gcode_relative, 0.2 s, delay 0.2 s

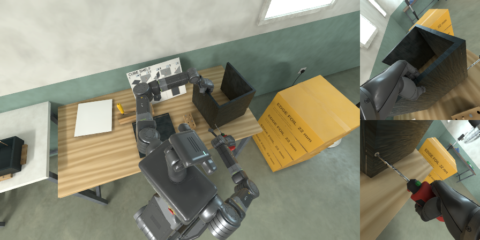R 467 32 799, 4 -3 -100, 98 -19 4, 0, tips 17 38 120, 20 50 120, 5 43 119, -11 46 119, -28 61 109. L 551 325 1025, 0 0 -100, -91 41 0, 8, tips 12 -31 124, 20 -55 125, 2 -53 124, -12 -51 121, -27 -51 108. Base. Camera -120 -148 2033, 34 38 -86, 73 -68 -2

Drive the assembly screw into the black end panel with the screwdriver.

T1 G91 G1 X0.8 Y1.8 Z-0.2
T1 M100 (little) 1.2 0.2 0.4
T2 G91 G1 X0.0 Y0.0 Z0.0 A0.0 B0.0 C0.0 S0.0
